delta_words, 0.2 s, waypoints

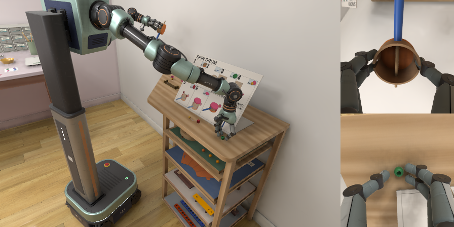R 282 611 818, 0 100 0, -58 0 81, 26, tips 0 -22 145, 12 21 147, -12 21 147. L -65 253 1636, 90 34 -25, 4 53 85, 65, tips 0 41 145, 12 -41 147, -12 -41 147. Base. Camera 1544, 2 52 86, 100 -3 0

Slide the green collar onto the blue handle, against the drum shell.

R left 1 down 10 tipaway 0 open 1t500500500i500500500m500501500 L right 0 tipaway 0 close 15t500477496i500518497m500518498 B500500500
